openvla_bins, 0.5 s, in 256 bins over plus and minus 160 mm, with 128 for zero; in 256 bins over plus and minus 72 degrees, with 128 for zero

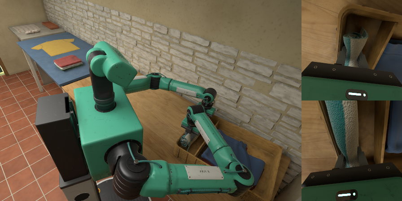R 231 222 1075, -4 78 62, 79 40 -46, 29. L 346 132 1192, -3 79 61, 79 39 -47, 28. Base. Camera 915, 4 -78 -62

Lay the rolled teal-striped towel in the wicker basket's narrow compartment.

142 143 126 128 128 128 65 142 144 125 128 128 127 63 128 128 128
